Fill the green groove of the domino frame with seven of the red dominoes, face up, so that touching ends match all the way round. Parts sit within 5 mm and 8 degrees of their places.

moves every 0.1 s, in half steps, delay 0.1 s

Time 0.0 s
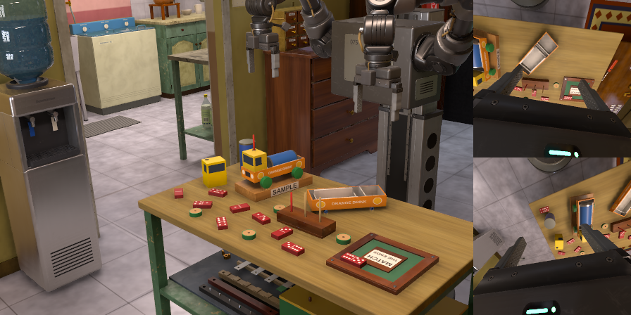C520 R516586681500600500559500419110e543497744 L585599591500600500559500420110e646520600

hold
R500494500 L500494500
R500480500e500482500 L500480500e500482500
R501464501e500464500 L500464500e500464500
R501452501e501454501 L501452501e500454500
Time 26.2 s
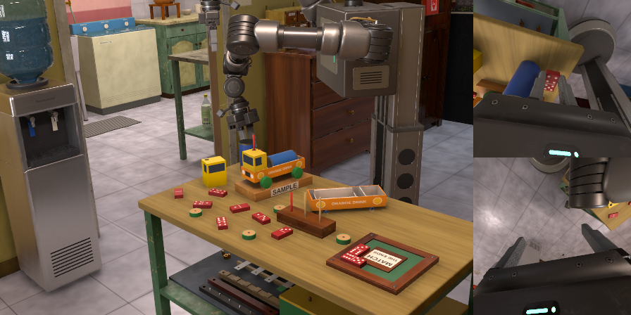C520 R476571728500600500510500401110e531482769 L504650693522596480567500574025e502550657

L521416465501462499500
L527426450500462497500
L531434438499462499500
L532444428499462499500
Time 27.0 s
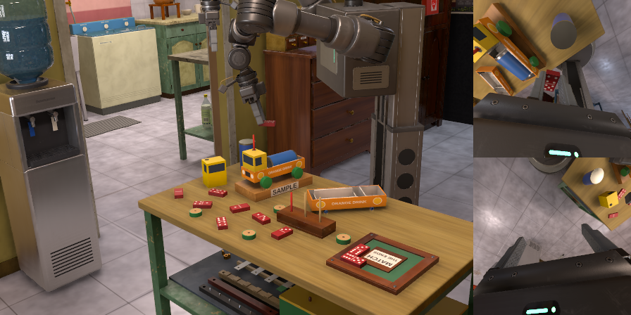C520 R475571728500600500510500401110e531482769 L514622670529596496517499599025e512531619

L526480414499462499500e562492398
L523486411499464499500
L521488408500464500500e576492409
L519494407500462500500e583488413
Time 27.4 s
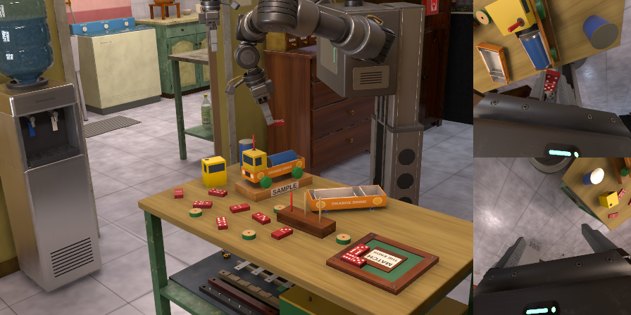C520 R476571728500600500510500401110e531482769 L520618651529596503489500599025e525529596

L516496407500462500500e583500422
L515500408499464499500e580518425
L512504405499464499500e580522433
L511506404500462500500
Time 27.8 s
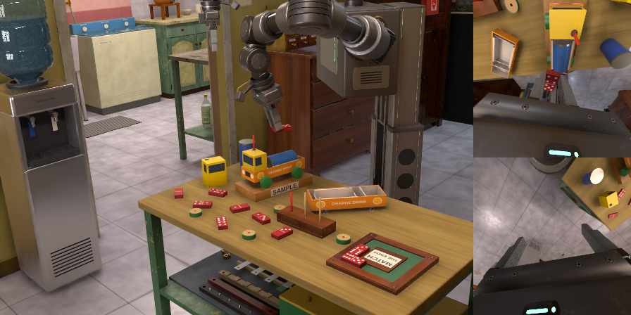C520 R476571728500600500510500401110e531482769 L524617631527595512462500592025e543530578

L509508402499462501500
L508512404497462500500
L506514405499462499500
L504516405499462499500
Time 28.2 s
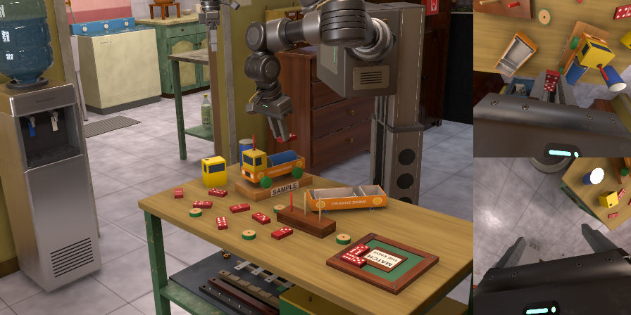C520 R476571728500600500510500401110e531482769 L526618613523595518440499580025e560537566

L504518402497464500500e554526477
L504520402497464500500e551524480
L504520402499462501500e547522484
L505522401499462501500e540518488
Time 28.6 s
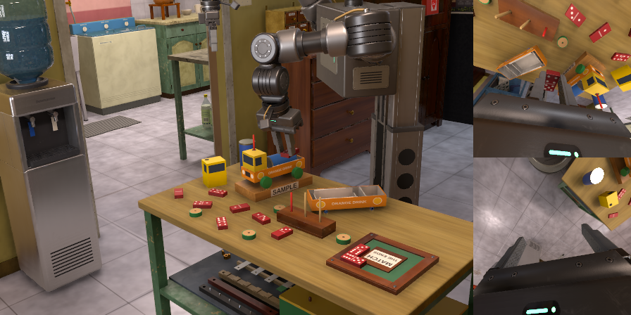C520 R475571728500600500510500401110e531482769 L527623590517595525418500558025e573543560

L505522401497462500500e531516491
L508524401497462500500e524518493
L511526401497462500500e517520494
L515526402497462500500
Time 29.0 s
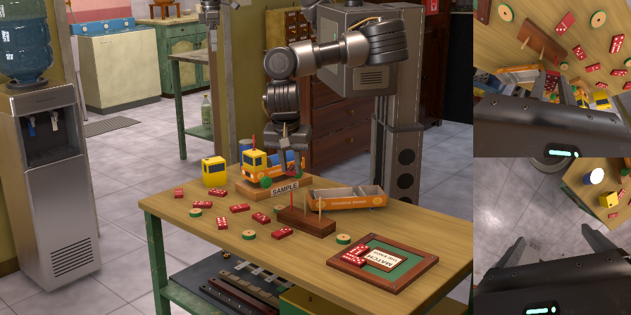C520 R476570728500600500510500401110e531482769 L528628569509595529405500532025e580547558

L518528402497462500500
L522528404497462500500
L528528406499462499500
L533528409499462499500
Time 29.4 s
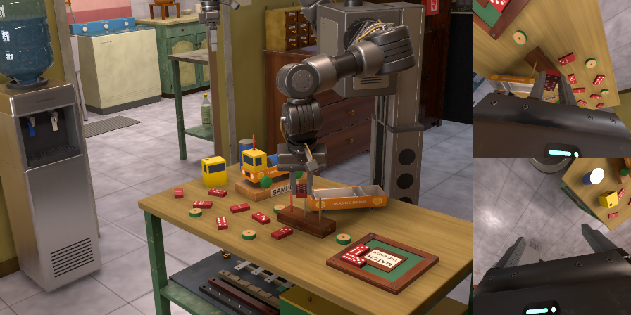C520 R476571728500600500510500401110e531482769 L533634549501595530400500504025e583552557

L539528412497464500500
L546528413497462500500
L553528418497462500500
L562530423497462500500e492536500
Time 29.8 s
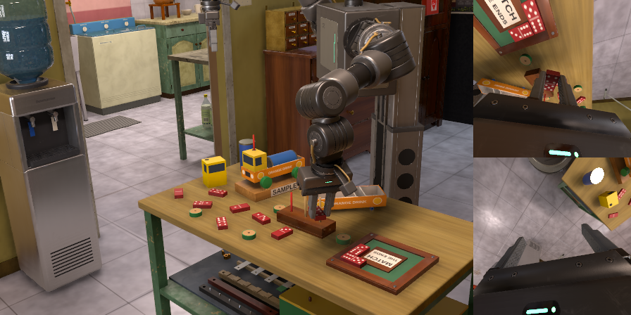C520 R475571728500600500510500401110e531482769 L540639532494595530402500480025e582555557

L567530429500462500500e489538503
L575532436500462500500e499538501
L575530442499464501500e507544499
L572530453497466500500e517542500
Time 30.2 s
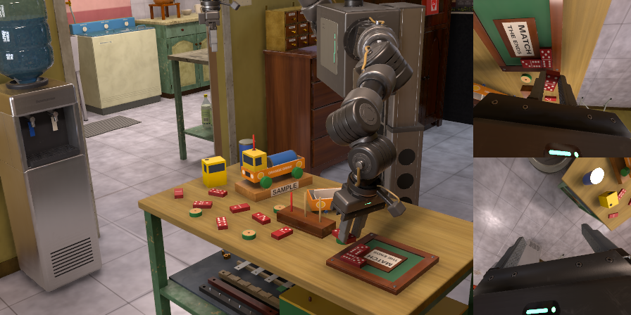C520 R476571728500600500510500401110e531482769 L556647515485595526413500450025e580563557

L563532464499472499500e527532498
L542530477500480500500
L523528489500488500500
L507520496
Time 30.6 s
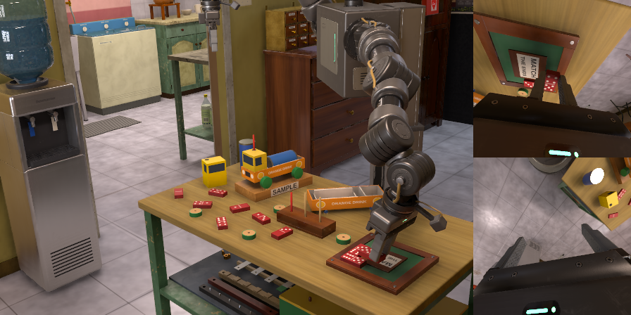C520 R476571728500600500510500401110e531482769 L569654507480595522426500433025e585570557

L501512499
hold
L500500500500498500500
hold
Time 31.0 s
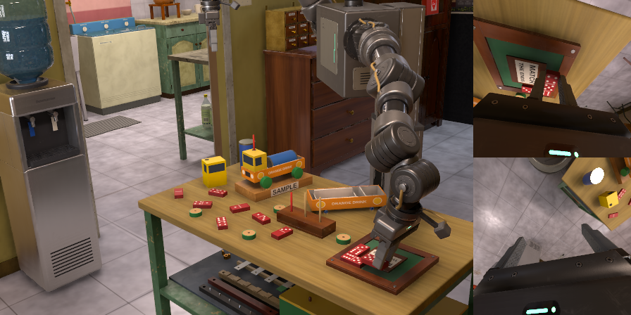C520 R475571728500600500510500401110e531482769 L570657506480596522427500431025e587571557

L501500501
hold
hold
hold
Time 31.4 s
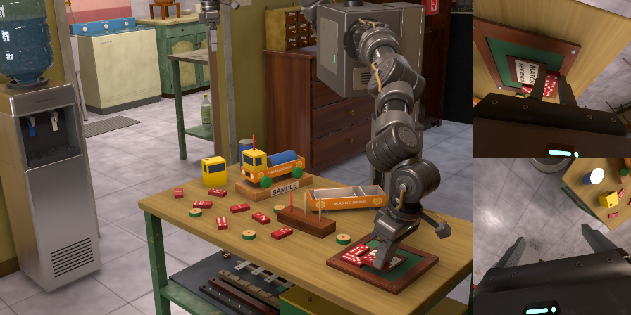C520 R476571728500600500510500401110e531482769 L570657506480595522428500431025e587571557

L500506500
L500512500
L500516503
L500516503
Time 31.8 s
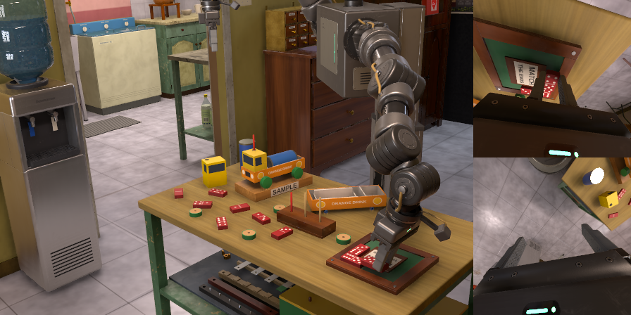C520 R476571728500600500510500401110e531482769 L570659506480595522428500431025e587572557

L499514501
L499510501
hold
hold
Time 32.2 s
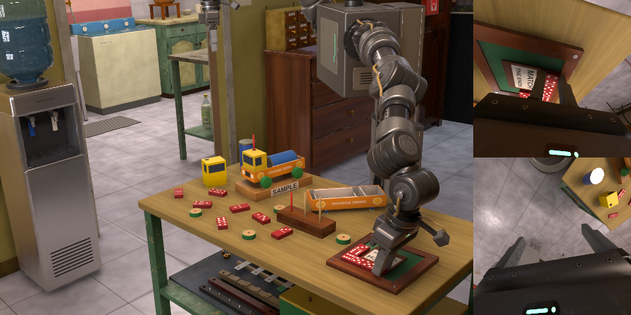C520 R476571728500600500510500401110e531482769 L569661506480595522428500431025e588572557

hold
L500500500500498500521
hold
hold
hold
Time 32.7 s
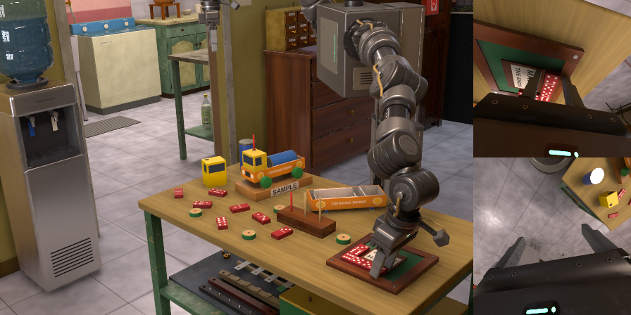C520 R476571728500600500510500401110e531482769 L569662506479595521429500430046e589572557

hold
hold
L501486501
L497472503
L479468516
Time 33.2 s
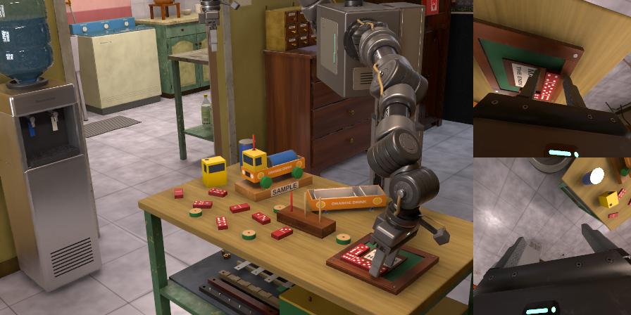C520 R476571728500600500510500401110e531482769 L570660506479595521429500430046e589572557

L458474534500498500500
L438484554500496500500
L425492567500494500500
L417494573500494500500
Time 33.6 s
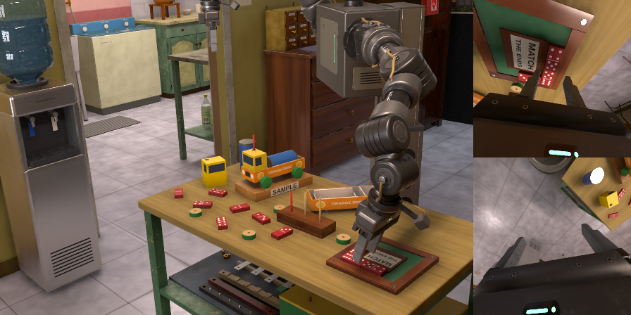C520 R475571728500600500510500401110e531482769 L559655515479596521430500429046e594566556

L417492575500494500500
L417492575500494500500
L418492580
L423490581500496500500
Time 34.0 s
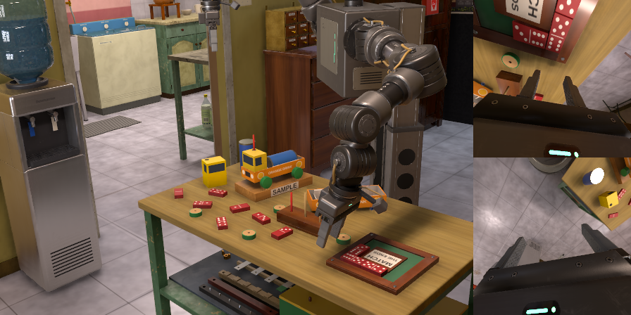C520 R476571728500600500510500401110e531482769 L544654528479596519433500426046e600563556

L424490582497494497500
L427494580496494493500
L430496582493494490500
L433498582489494486500e431492502
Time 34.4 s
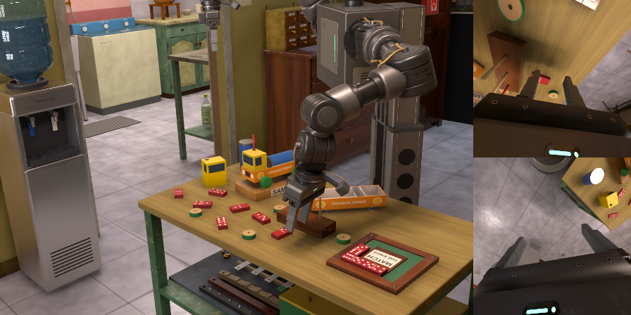C520 R476570728500600500510500401110e531482769 L526652548481597515436500423046e595563556

L435500585487494485500e414490508
L435500585487496485500e401496515
L441504588489496483500
L441504588490494485500
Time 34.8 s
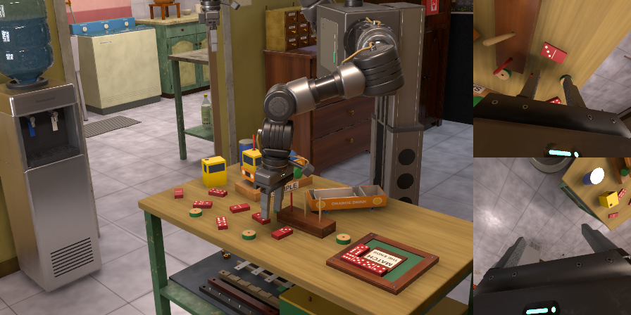C520 R476571728500600500510500401110e531482768 L512652566492600505439499421046e577562558

L441504591493494487500
L443504592496494493500
L443504592497494497500
L444502594499494499500e413492546
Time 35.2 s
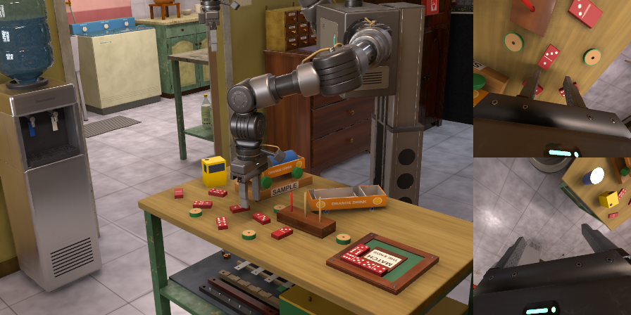C520 R475571728500600500510500401110e531482768 L500654585499600500443500418046e555563565

L443502598e411484553
L443500598500496500500e418490557
L445502595500494500500e423500558
L444500597501494501500e425490564
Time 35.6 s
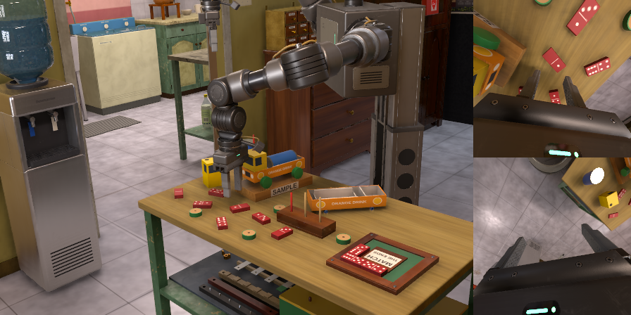C520 R476571728500600500510500401110e531482768 L488654606500600499446499416046e537561576

L447502594501494501500e433494568
L454504587500496500500e441502568
L461508577500496500500e452506563
L472512551e466510543
